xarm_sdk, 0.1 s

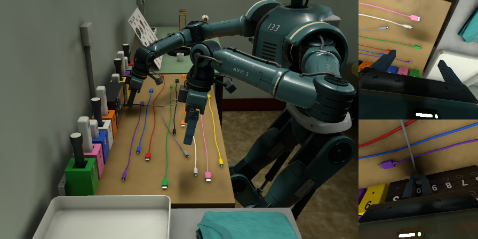R 596 -214 39, 34 -5 -94, 13 99 0, 16. L 428 328 180, 21 -3 -98, 14 99 0, 110. Base. Camera 541 1215 638, -9 -90 -43, -99 11 -2
right.set_servo_cartesian([595.9, -213.6, 38.9, -179.8, 20.3, 172.7])
right.set_gripper_position(122)
left.set_servo_cartesian([427.8, 328.3, 179.9, 180.0, 12.2, 171.7])
left.set_gripper_position(850)
base.move(0.0, 0.0, 0.0)

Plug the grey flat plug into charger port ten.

right.set_servo_cartesian([604.0, -214.6, 39.9, -179.8, 20.6, 172.8])
right.set_gripper_position(0)
left.set_servo_cartesian([427.9, 328.2, 179.9, 180.0, 12.2, 171.7])
base.move(-0.2, 0.0, 0.0)
